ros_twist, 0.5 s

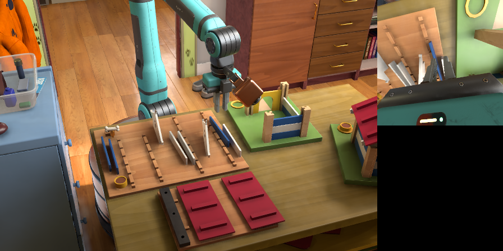R 507 29 89, 0 1 -100, 15 99 1, 17. Camera 1525 -630 839, -73 39 -56, 47 88 -1

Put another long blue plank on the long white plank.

twist: {linear: {x: -0.010, y: -0.023, z: -0.038}, angular: {x: 0.01, y: 0.01, z: 0.01}}
gripper: {position: 0.017}
